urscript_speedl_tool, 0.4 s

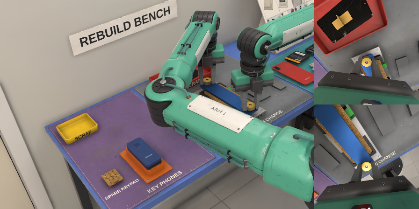R 212 665 882, 0 100 1, 99 0 16, 28. L 100 665 1043, 1 100 0, 100 -1 0, 28. Base. Camera 719, -6 58 81, 99 11 0

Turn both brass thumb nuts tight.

speedl(in_tool([-0.001, -0.001, 0.000, 0.01, -0.01, 0.88]), a=5) # right
rq_move(255) # right
speedl(in_tool([-0.001, 0.001, 0.000, 0.00, 0.00, 0.28]), a=5) # left
rq_move(255) # left
set_base([0.000, 0.000, 0.000])
